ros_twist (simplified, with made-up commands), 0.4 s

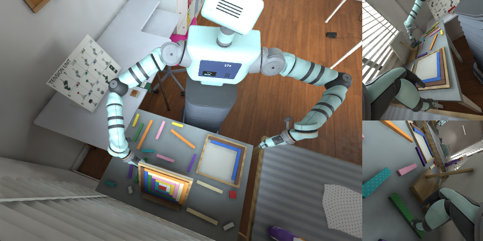R 573 -345 43, 29 -8 -95, 26 97 -1, 19, tips 13 18 105, 13 61 105, 5 37 62. L 397 278 132, 1 0 -100, -42 91 0, 19, tips 12 -17 105, 13 -61 106, 5 -37 62. Base. Camera 667 -115 940, -40 -5 -91, -12 99 0

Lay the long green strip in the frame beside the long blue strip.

right_twist: {linear: {x: 0.008, y: -0.020, z: -0.029}, angular: {x: 0.02, y: -0.01, z: 0.08}}
right_gripper: {position: 0.018}
right_thumb: {thumb_x: 0.000, thumb_y: 0.000, thumb_z: 0.000}
right_index: {index_x: 0.000, index_y: 0.000, index_z: 0.000}
right_middle: {middle_x: 0.000, middle_y: 0.000, middle_z: 0.000}
left_twist: {linear: {x: 0.000, y: 0.000, z: 0.000}, angular: {x: 0.00, y: 0.00, z: 0.00}}
left_gripper: {position: 0.019}
left_thumb: {thumb_x: 0.000, thumb_y: 0.000, thumb_z: 0.000}
left_index: {index_x: 0.000, index_y: 0.000, index_z: 0.000}
left_middle: {middle_x: 0.000, middle_y: 0.000, middle_z: 0.000}
cmd_vel: {linear: {x: 0.000, y: 0.000}, angular: {z: 0.000}}
